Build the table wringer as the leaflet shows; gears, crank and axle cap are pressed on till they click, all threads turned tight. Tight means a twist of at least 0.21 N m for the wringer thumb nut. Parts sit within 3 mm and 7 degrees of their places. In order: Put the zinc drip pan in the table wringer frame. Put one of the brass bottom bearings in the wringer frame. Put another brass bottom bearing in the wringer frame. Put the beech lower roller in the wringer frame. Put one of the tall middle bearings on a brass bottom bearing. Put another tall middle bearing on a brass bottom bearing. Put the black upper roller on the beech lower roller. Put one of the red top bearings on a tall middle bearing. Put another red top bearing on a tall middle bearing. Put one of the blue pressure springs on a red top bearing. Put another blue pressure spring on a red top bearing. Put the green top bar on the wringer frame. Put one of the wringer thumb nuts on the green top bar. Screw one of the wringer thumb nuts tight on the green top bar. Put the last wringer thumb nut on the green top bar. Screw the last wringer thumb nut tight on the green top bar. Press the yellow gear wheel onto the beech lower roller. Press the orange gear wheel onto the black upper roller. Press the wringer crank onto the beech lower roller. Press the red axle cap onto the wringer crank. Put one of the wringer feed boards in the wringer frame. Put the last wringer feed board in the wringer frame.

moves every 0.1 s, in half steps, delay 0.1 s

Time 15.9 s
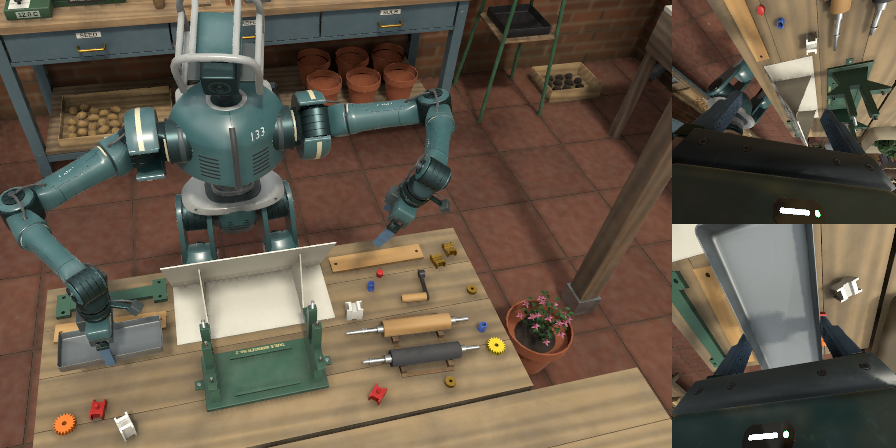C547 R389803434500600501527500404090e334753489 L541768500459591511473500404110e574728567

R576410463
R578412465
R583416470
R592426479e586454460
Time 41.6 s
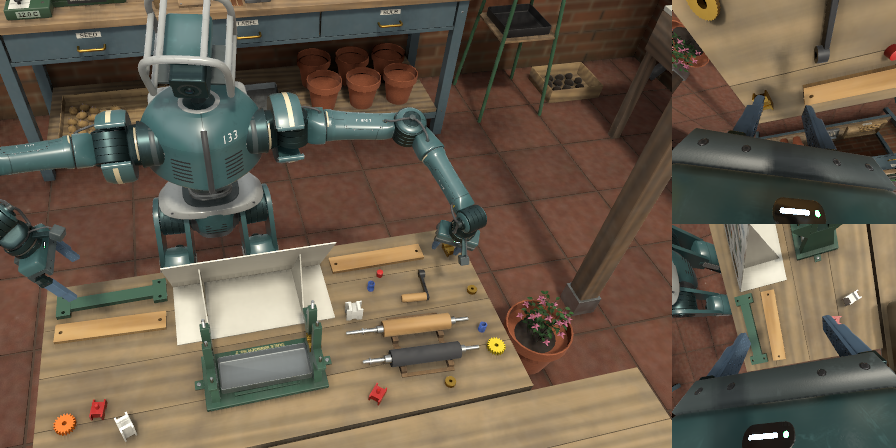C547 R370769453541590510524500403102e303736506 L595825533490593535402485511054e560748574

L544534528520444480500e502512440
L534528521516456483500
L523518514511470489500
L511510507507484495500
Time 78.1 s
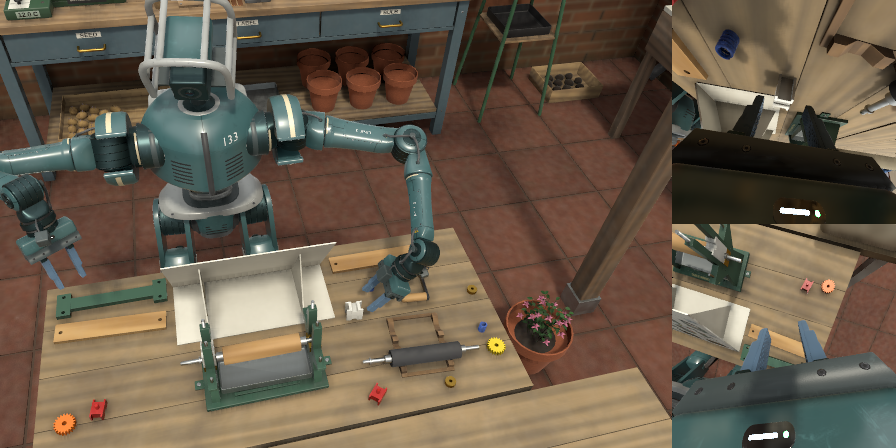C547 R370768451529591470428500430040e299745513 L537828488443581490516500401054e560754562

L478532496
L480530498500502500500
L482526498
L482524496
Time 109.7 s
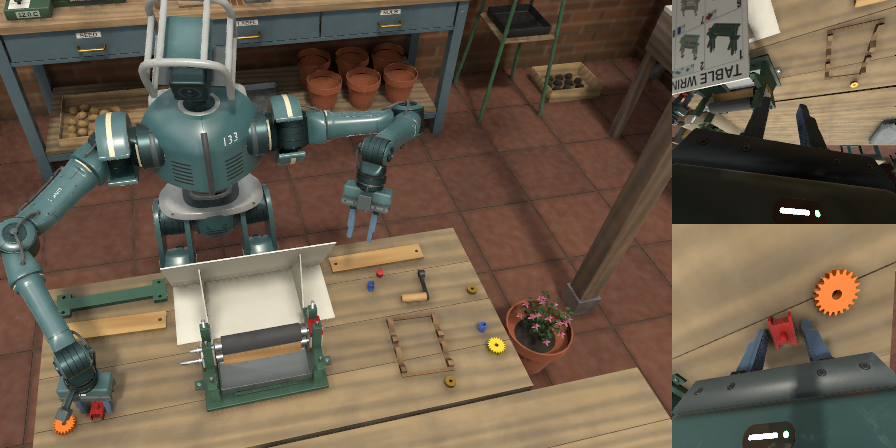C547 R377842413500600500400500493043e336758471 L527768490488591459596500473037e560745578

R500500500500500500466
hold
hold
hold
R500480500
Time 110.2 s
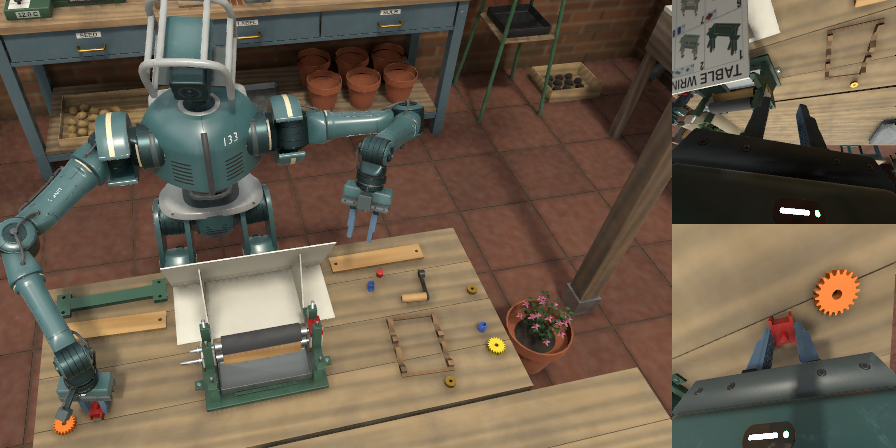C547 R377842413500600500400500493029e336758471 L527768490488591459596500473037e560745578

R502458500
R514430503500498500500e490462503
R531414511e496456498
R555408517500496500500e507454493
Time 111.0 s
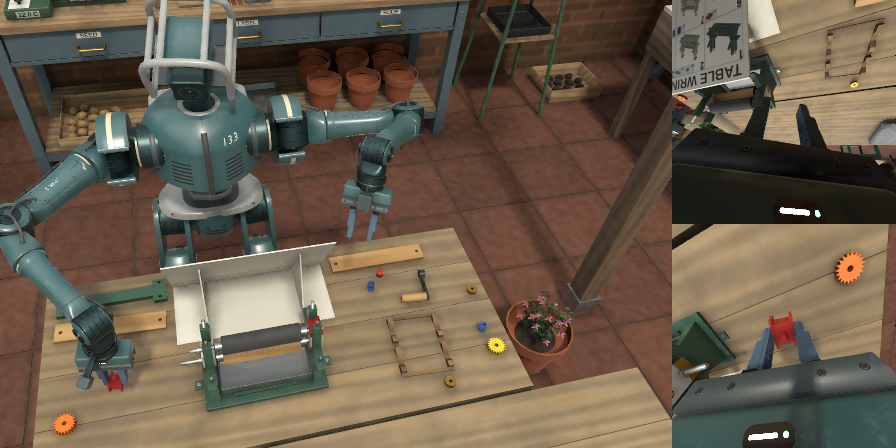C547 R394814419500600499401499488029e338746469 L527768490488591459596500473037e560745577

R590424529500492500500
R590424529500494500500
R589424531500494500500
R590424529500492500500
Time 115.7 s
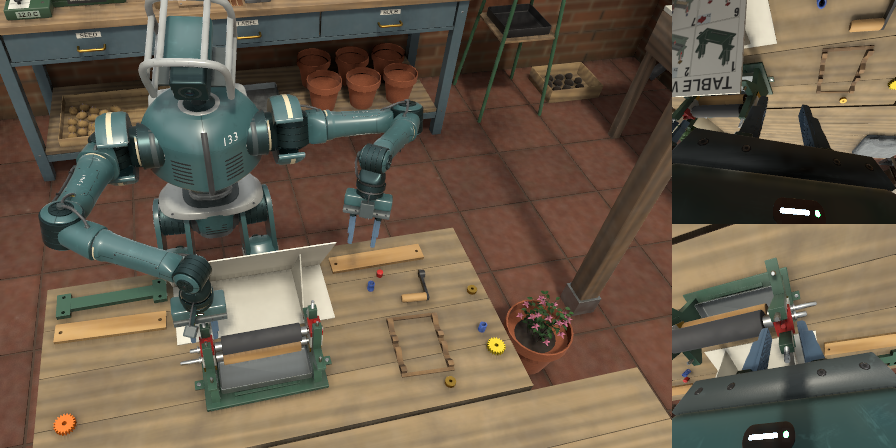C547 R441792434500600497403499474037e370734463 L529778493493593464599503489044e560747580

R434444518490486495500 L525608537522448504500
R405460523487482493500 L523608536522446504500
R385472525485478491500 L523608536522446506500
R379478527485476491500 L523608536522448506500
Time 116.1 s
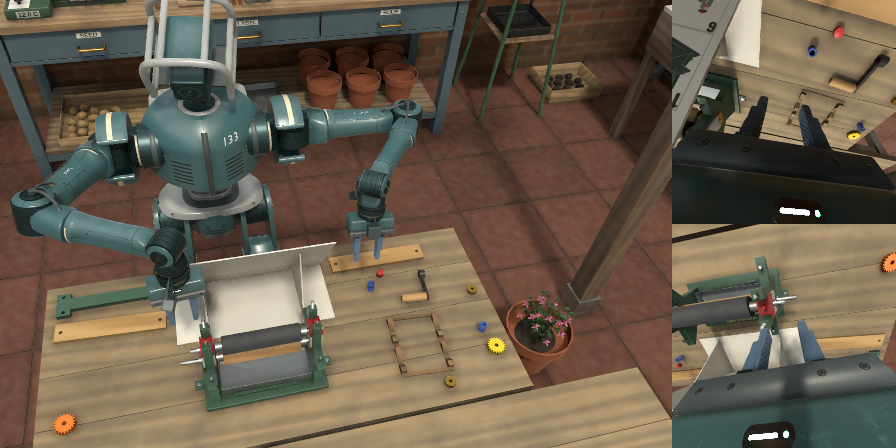C547 R428779437504599491406501466037e354729466 L535801500500597477596506526044e559749584

R381478529483476490500e365510567 L523602536522450504500
R381478529483476490500e370518582 L519592532520456504500
R381478529483474490500e376530595 L516572526516464504500
R379478529483474490500e389538606 L510552517512474503500
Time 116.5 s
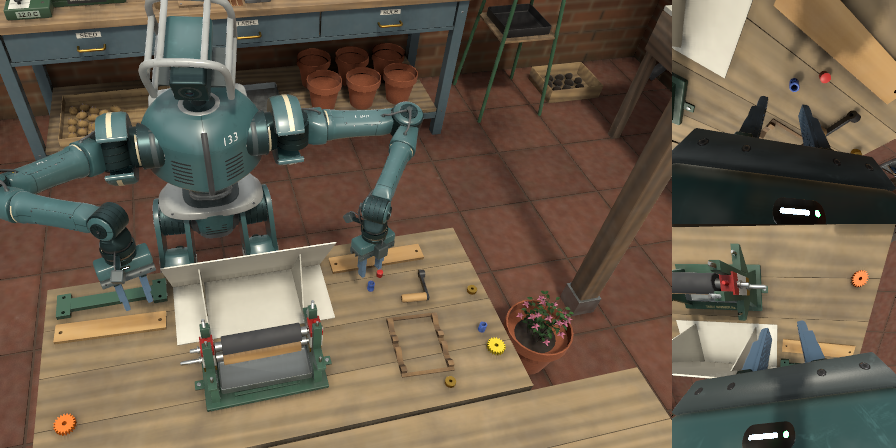C547 R403774443514597480414502450037e325732480 L539822507501600493580503559044e559750581

R385480527485476493500 L507530511506484501500
R393480526487480493500 L502512504
R412484520489482493500
R436488514490486495500
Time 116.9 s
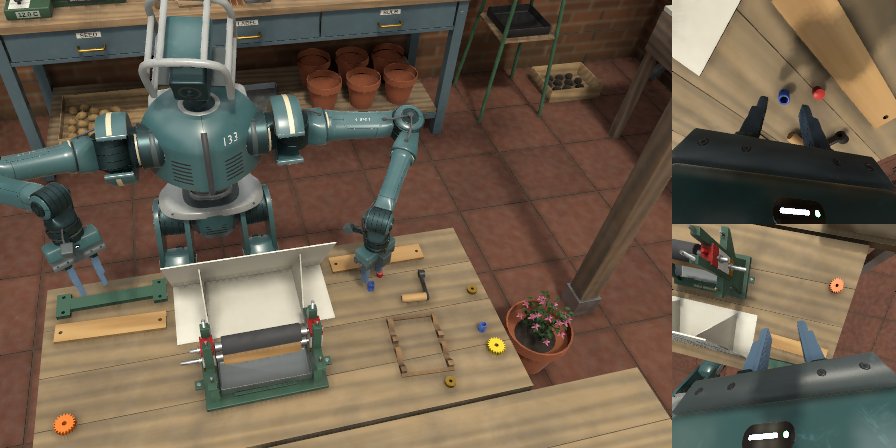C547 R379770449525593472424501436037e304741502 L541830510501600498572501570044e560751579

R463494509494492497500
hold
R496500500
hold
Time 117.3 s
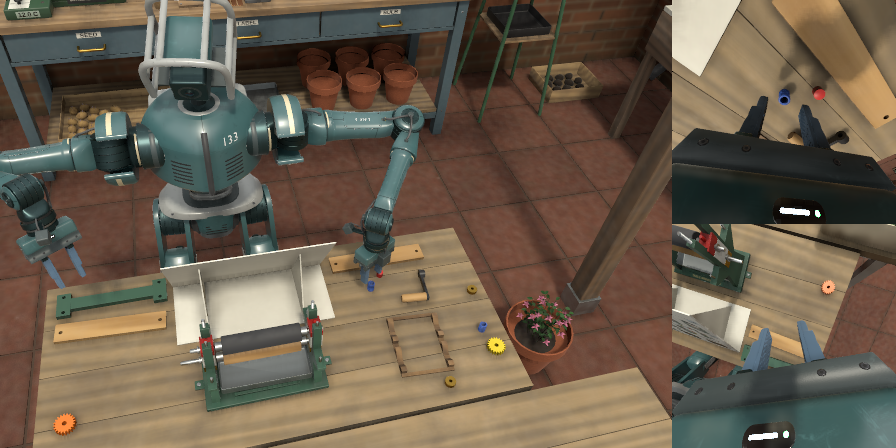C547 R370768451529590469428500430037e299745513 L541830510501600498572501570044e560751579

hold
L504518498
L506536499502500500500
L504540498
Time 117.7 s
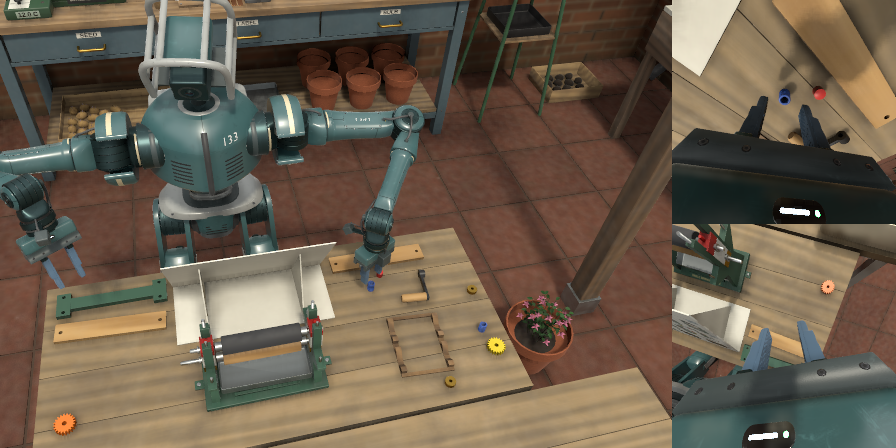C547 R370768451529591469428500431037e299745513 L541831510501600498572501569044e560751579

L502534498
L502530498
L500528500e503500486
L500516500e503496490
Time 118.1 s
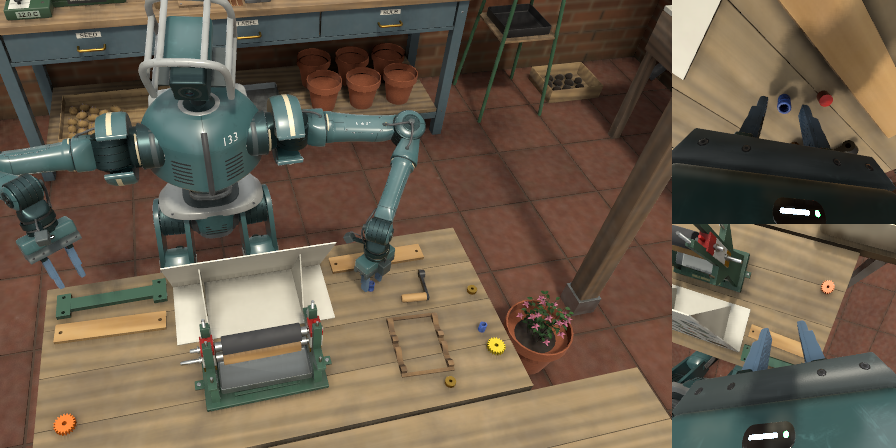C547 R370768451529591469428500431037e299745513 L542839509501600499572500569044e560752575

L500504500
hold
L500500502500498502460
L500500500500498500460
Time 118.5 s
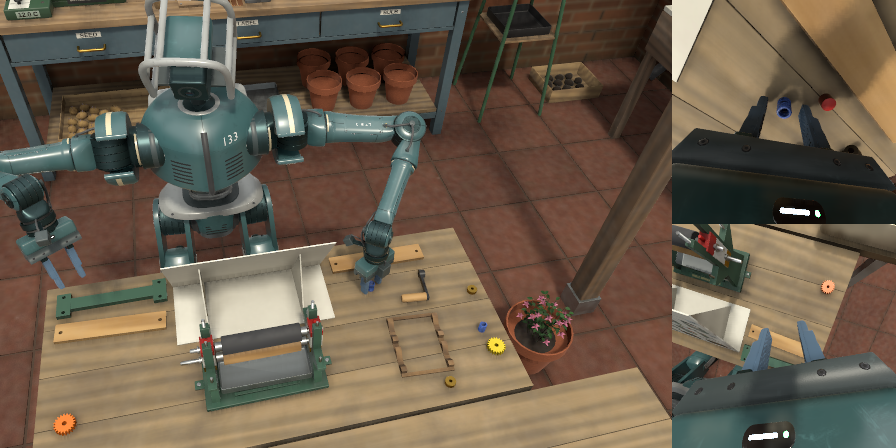C547 R370768451529591469428500431037e299745513 L542841509501600499572500569044e560751574

L500500500500500500461
hold
hold
hold
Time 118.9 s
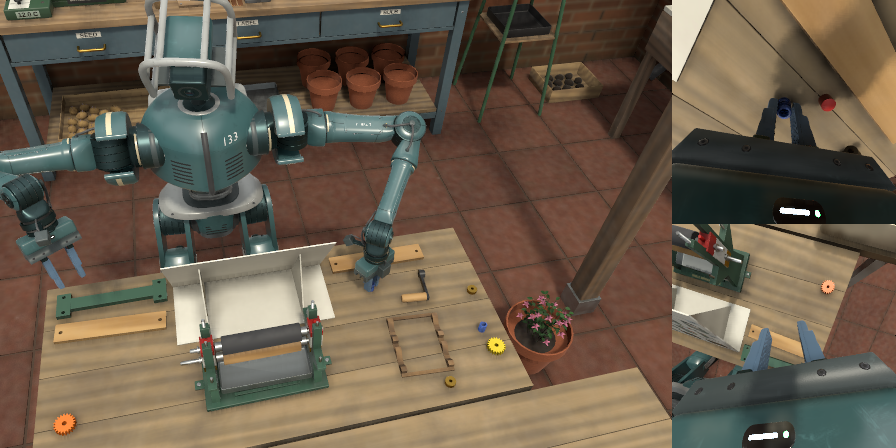C547 R370768451529591469428500431037e299745513 L542841509500600499572500570019e560751574

hold
hold
L500478500
L500454500
L500424500
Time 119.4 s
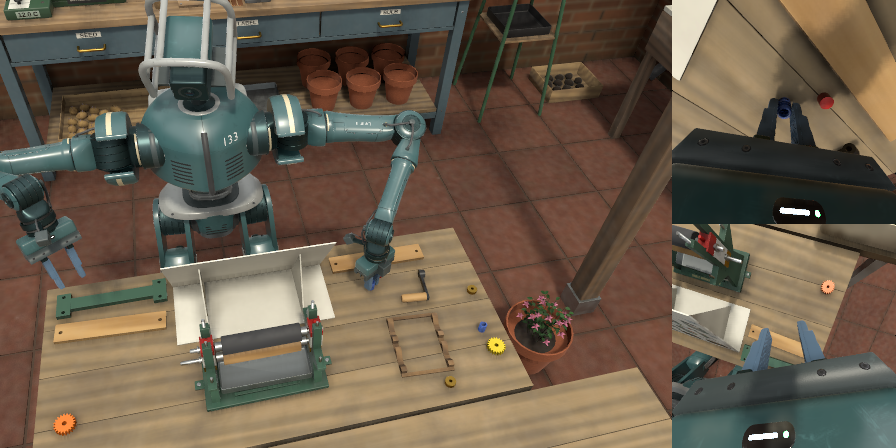C547 R370768451529591469428500431037e299745513 L542838509500600499572501570018e560751575

L500402500500502500500
L500384500
L500378500502504500500
L500376500502504500500
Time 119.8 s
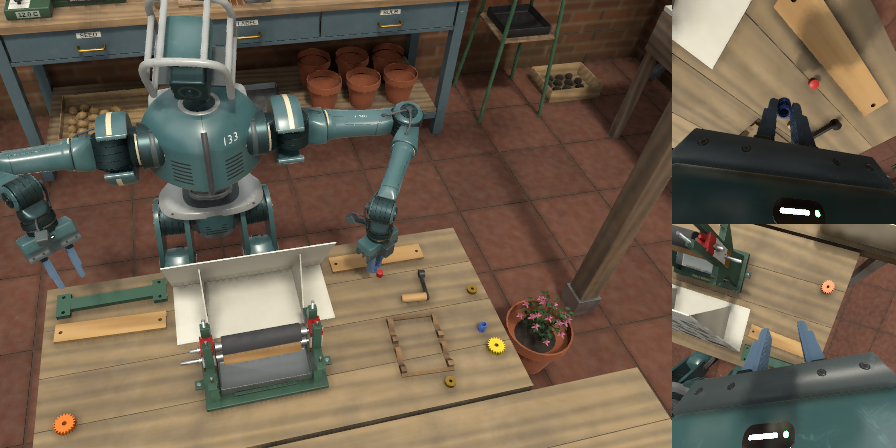C547 R370768451529591469428500431037e299745513 L542816509500600499572501569018e559750582

L500374500500504500500
L500374500500504500500
L496376498502504500500
L485378489502506500500
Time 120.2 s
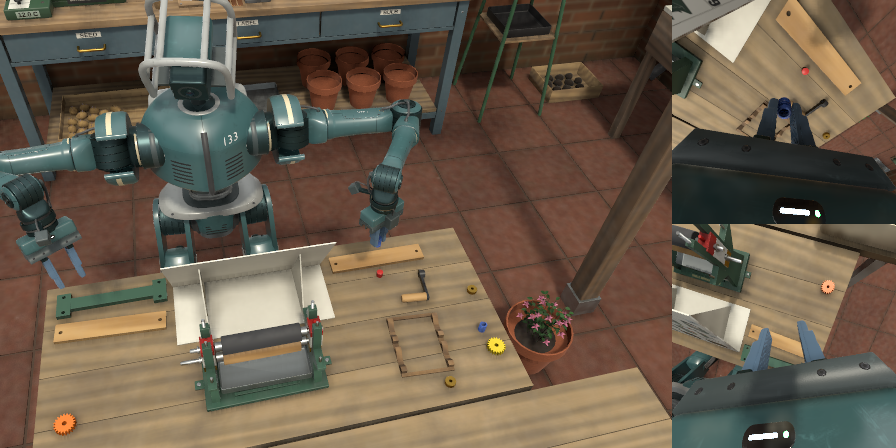C547 R370768451529591469428500431037e299745513 L542790510500600498574501567018e559748583

L470386477500506500500
R500500500 L444412456500510500500e504456420
L422442438502512500500
L407474427502514500500
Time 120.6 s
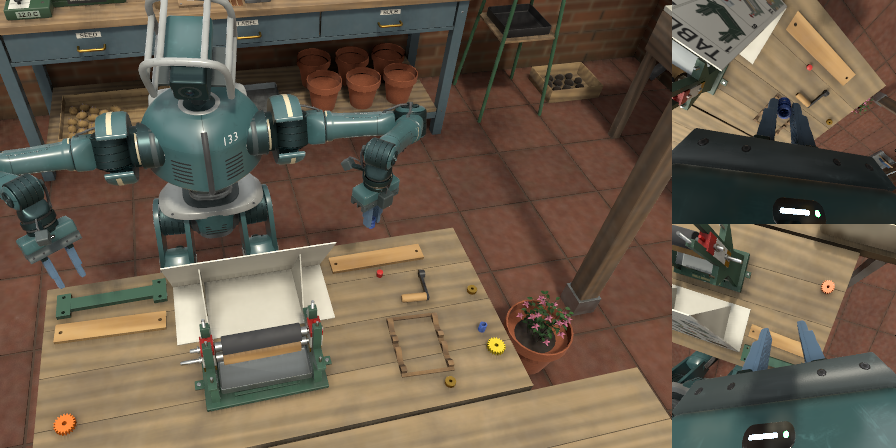C547 R370768451529591469428500431037e299745513 L533769504500600499578500562018e560743571

L401500424500514502500
L401514424498512502500
L399516424498512502500e466470394
L399516424500514500500
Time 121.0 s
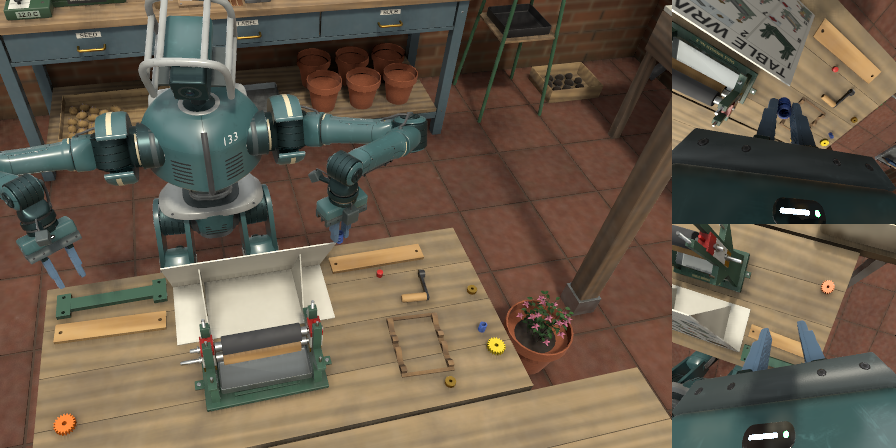C547 R370768451529591469428500431037e299745513 L512769488500600499584500555018e557734549

L399514422498514500500
L401516422498512502500
L401516424498512502500
L401516424500514502500
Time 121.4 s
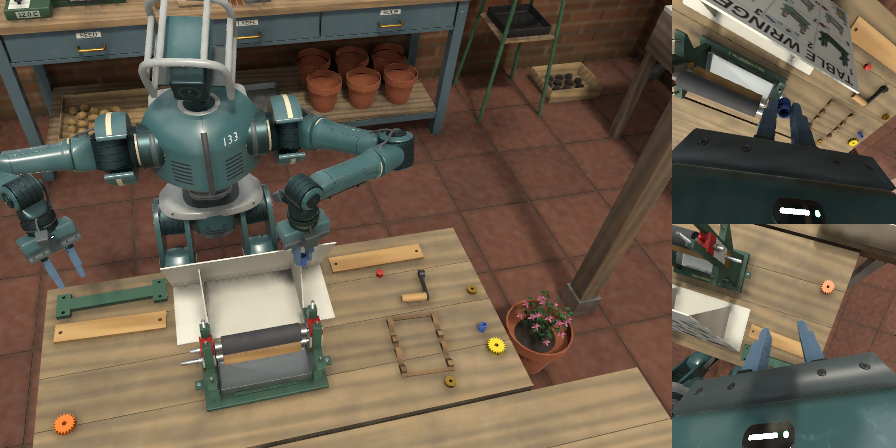C547 R370768451529591469428500431037e299745513 L491771472500600499589500546018e547729526

L401516422500514500500
L401516422498512500500e409494421
L401518422498512500500
L401516422498514502500
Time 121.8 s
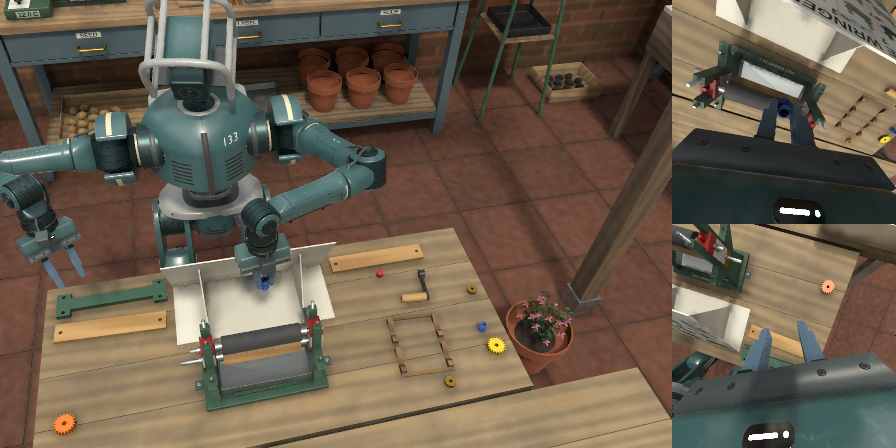C547 R370768451529591469428500431037e299745513 L470775456500600500593500538018e529728507

L401516422498514502500
L403516422498514502500
L409518427498512500500
L429532443498510500500
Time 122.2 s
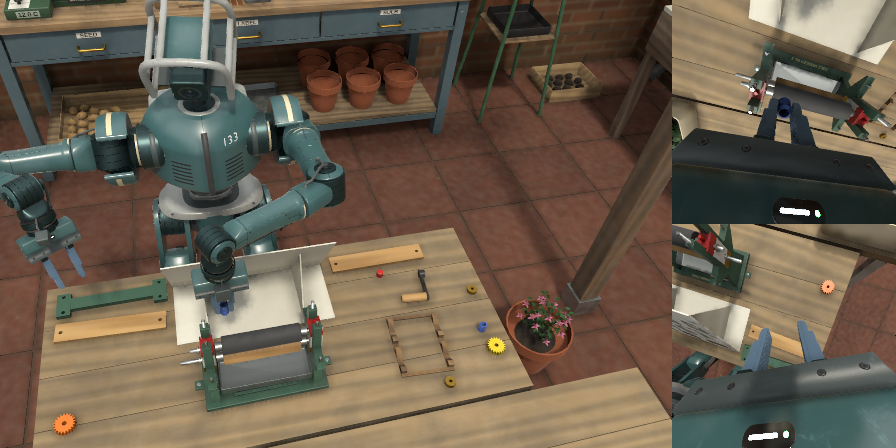C547 R370768451529591469428500431037e299745513 L449778441500600500596500528018e506730495

L453548461498506500500
L480552480
L495544491
L500526498
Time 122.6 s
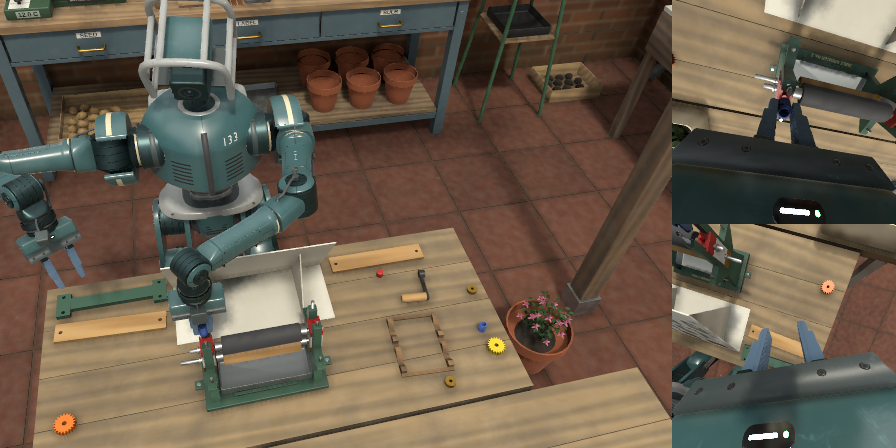C547 R370768451529591469428500431037e299745513 L441787434500600500597500525018e490735491

L502510500
hold
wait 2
L502504498
L504508498
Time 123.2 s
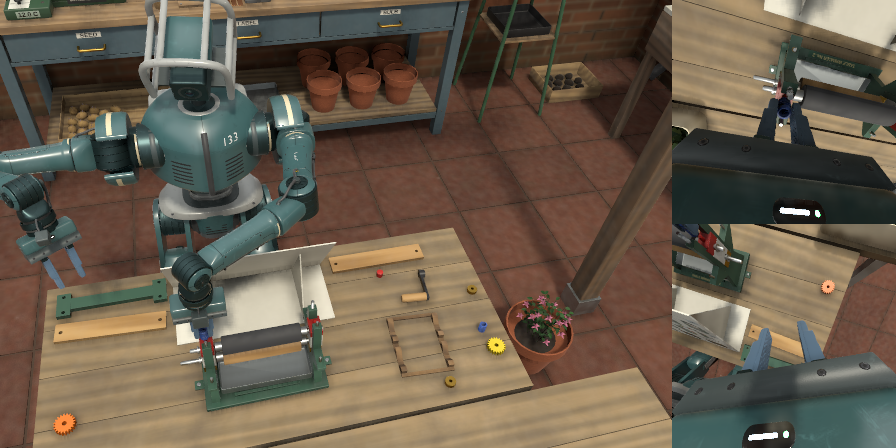C547 R370768451529591469428500431037e299745513 L441789434500600499597500525018e491737490

L504512498498502500500
L502512498
L502512500500500500500
L500512500
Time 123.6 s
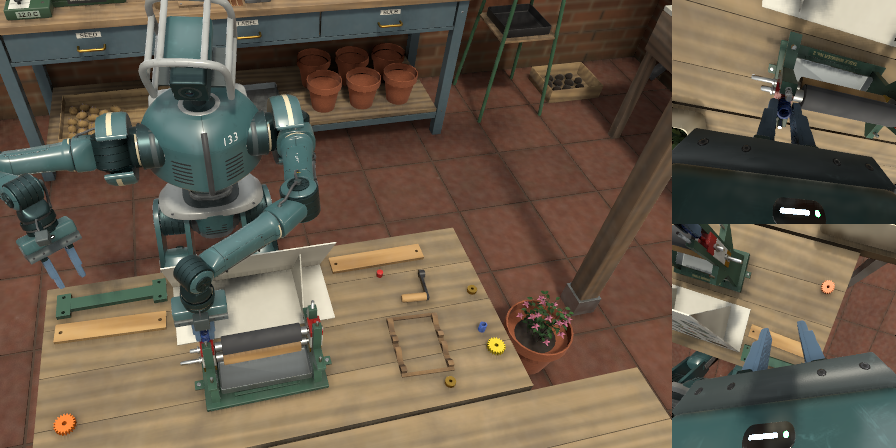C547 R370768451529591469428500431037e299745513 L441792433500600498597500524018e491738490

L500512500
L500512500
L500512500
L500512500
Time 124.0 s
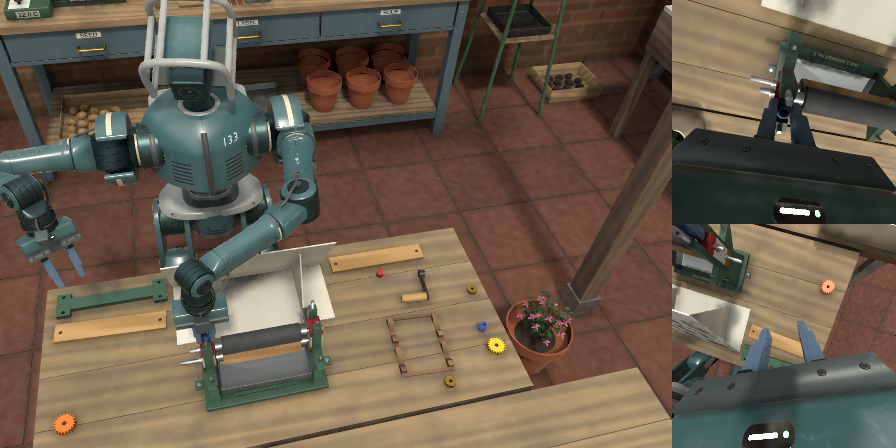C547 R370768451529591469428500431037e299745513 L442794433500600499597500524018e492739490

L500512500
L500512500
L500500500
hold
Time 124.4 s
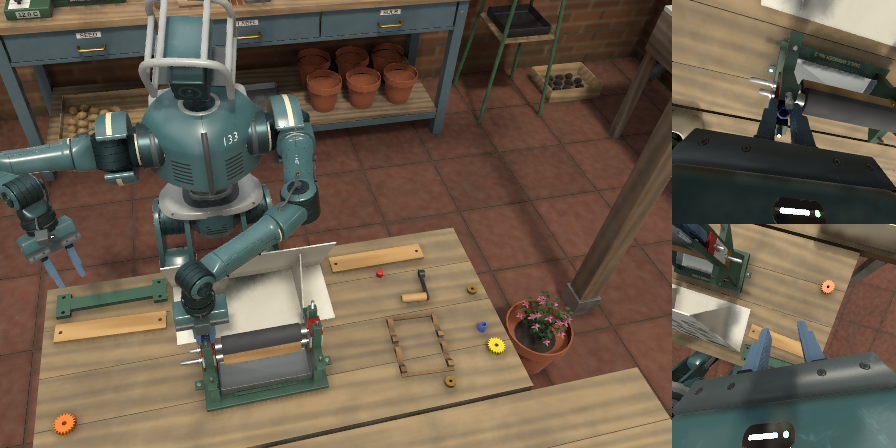C547 R370768451529591469428500431037e299745513 L441795433500600499597500524018e492740490

hold
hold
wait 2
L500500500500500500512
hold
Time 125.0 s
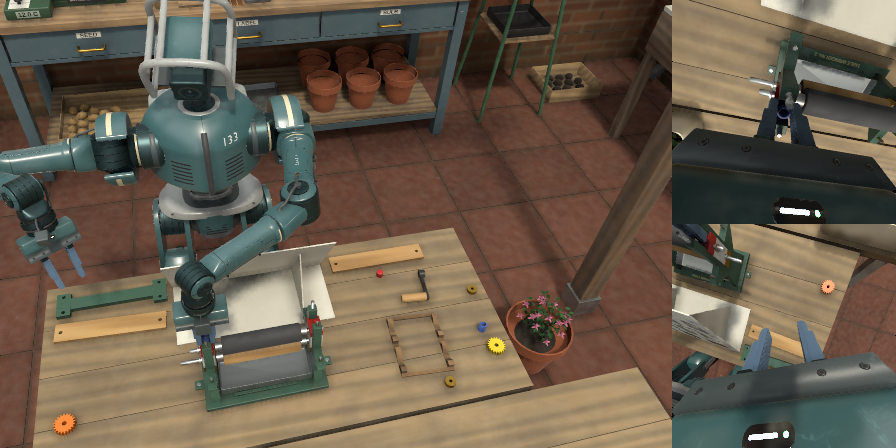C547 R370768451529591469428500431037e299745513 L441795433500600499597500524018e492740490

hold
hold
L500494500
L500472500
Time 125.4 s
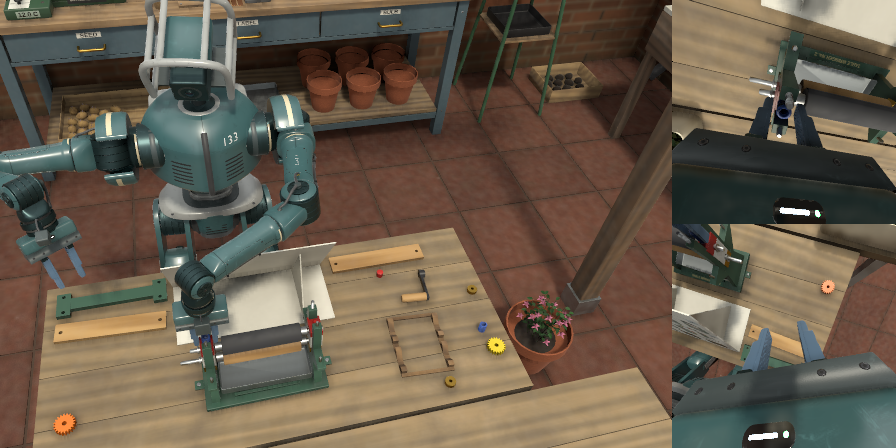C547 R370768451529591469428500431037e299745513 L441795433500600499597500524030e492740490

L502450500
L502430500
L510424503500500500514
L531430509498498500500
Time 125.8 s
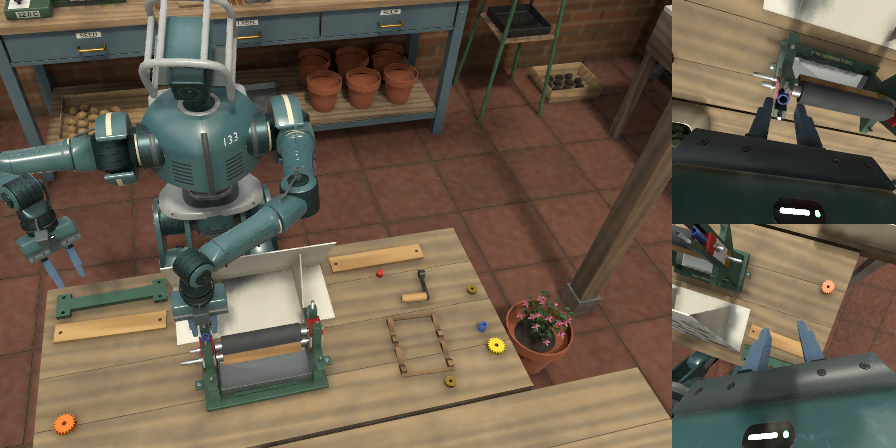C547 R370768451529591469428500431037e299745513 L442786433500600499597501524030e491736491

L561448516496494498500
L594476525496490498500
L616500531494490497500
L625512534494490495500
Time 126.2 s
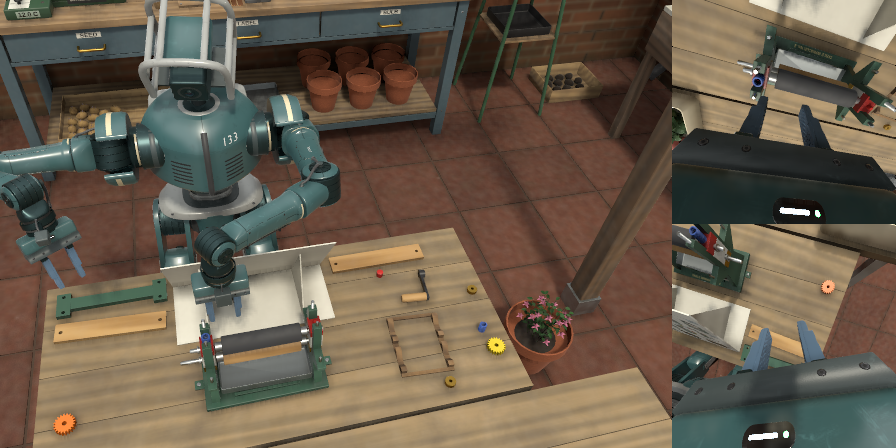C547 R370768451529591469428500431037e299745513 L457775438501600496596500529044e503729494

L627512534494490495500
L625510534494488495500
L625510536494488497500
L625512536494488495500
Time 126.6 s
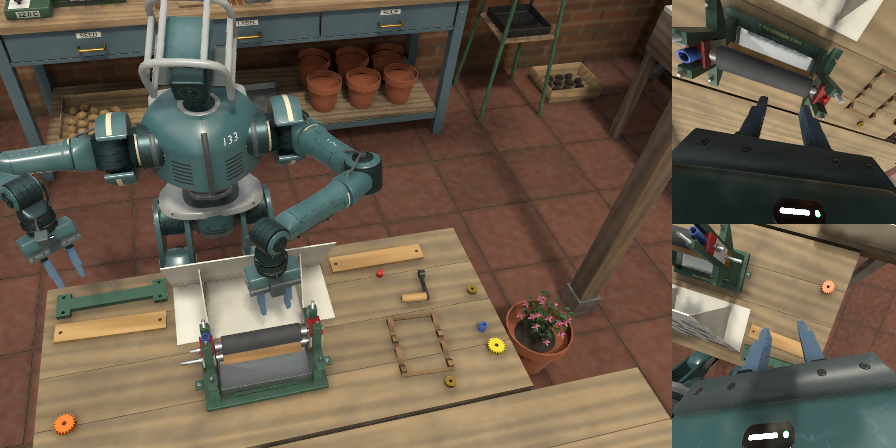C547 R370768451529591469428500431037e299745513 L483777445505599491593499536044e527730505

L627512534496490496500
L625514534496490496500
L625516534494490495500
L625522534494488495500e555514580
